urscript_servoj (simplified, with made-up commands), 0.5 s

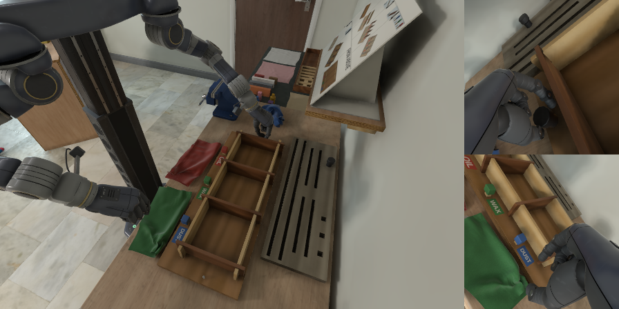R joints 88 78 -100 117 89 -49 -22, 393 -233 162, 4 4 -100, 67 74 5, 22, tips 15 21 124, 15 73 126, 6 43 74, -10 41 66, -22 39 59. L joints 93 54 -109 109 22 -60 50, 435 342 51, 1 0 -100, -95 -31 -1, 6, tips -2 -32 124, 32 -61 125, 7 -44 69, -9 -41 62, -22 -41 56. Torso joints 693. Base. Camera 774 -312 720, -41 54 -74, 79 62 1
right: servoj([1.5316, 1.3660, -1.7457, 2.0461, 1.5541, -0.8497, -0.3888])
right: rq_move(195)
right: set_thumb([0.015, 0.021, 0.124])
right: set_index([0.015, 0.073, 0.126])
right: set_middle([0.006, 0.043, 0.074])
right: set_ring([-0.010, 0.041, 0.066])
right: set_little([-0.022, 0.039, 0.059])
left: servoj([1.6170, 0.9436, -1.9006, 1.8979, 0.3910, -1.0403, 0.8712])
left: rq_move(240)
left: set_thumb([-0.002, -0.032, 0.124])
left: set_index([0.032, -0.061, 0.125])
left: set_middle([0.007, -0.044, 0.069])
left: set_ring([-0.009, -0.041, 0.062])
left: set_little([-0.022, -0.041, 0.056])
set_torso([0.693])
set_base([0.000, 0.000, 0.0000])

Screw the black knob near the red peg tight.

right: servoj([1.5338, 1.3664, -1.7457, 2.0485, 1.5538, -0.8496, -0.3885])
right: rq_move(194)
right: set_index([0.015, 0.074, 0.126])
right: set_little([-0.021, 0.039, 0.059])
left: servoj([1.6197, 0.9433, -1.9022, 1.8989, 0.3905, -1.0366, 0.8704])
left: rq_move(204)
left: set_thumb([0.017, -0.024, 0.124])
left: set_index([0.014, -0.069, 0.125])
left: set_ring([-0.009, -0.040, 0.062])
left: set_little([-0.022, -0.041, 0.055])
set_base([0.000, 0.000, -0.0001])
